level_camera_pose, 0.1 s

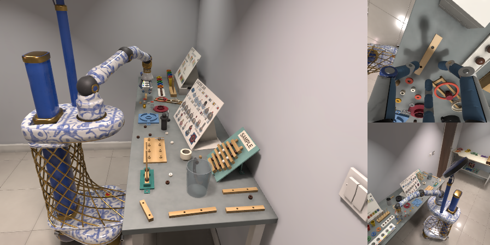R -251 642 1801, 0 100 0, 99 0 13, 45, tips 0 -30 147, 26 16 147, -27 15 146. Base. Camera 701, 2 45 89, 100 -5 0
R437661700500600500599500513045t500500500i500500500m500500500 B500500500

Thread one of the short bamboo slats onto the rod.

R436666702500600500599500514037t500502500i498498500m502499500
